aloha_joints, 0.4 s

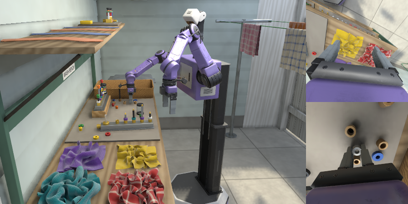R joints 124 82 31 104 67 76 10, 425 -455 36, 1 0 -100, -19 -98 0, 25. L joints 157 -14 -42 112 49 -73 -31, 405 425 291, 0 0 -100, 0 100 0, 94. Torso joints 813. Base. Camera 823 1552 749, -27 -90 -33, -96 28 0
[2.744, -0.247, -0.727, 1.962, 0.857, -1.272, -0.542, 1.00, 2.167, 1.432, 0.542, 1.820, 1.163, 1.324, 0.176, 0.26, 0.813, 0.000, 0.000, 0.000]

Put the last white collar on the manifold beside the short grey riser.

[2.743, -0.246, -0.727, 1.960, 0.857, -1.273, -0.542, 1.00, 2.182, 1.267, 0.623, 1.885, 1.231, 1.387, 0.325, 0.00, 0.813, 0.000, 0.000, 0.000]
